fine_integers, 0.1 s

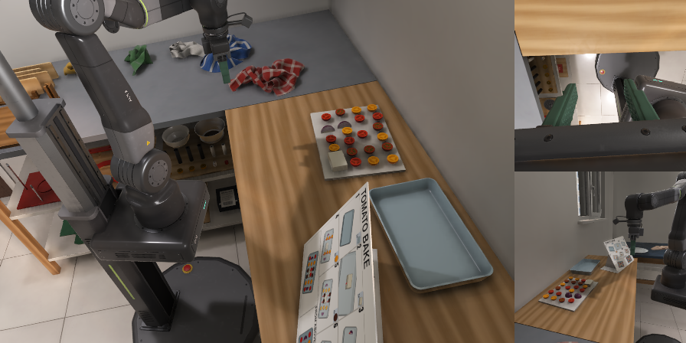R 254 295 322, -1 0 -100, 31 -95 0, 56. Base. Camera 540 -705 938, -17 69 -71, 99 11 -13
25416,29518,32205,-31015,-4920,130,5627,0,0,0

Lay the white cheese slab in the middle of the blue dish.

29963,28702,29830,-30301,-8277,-21,5627,2,-10,-2
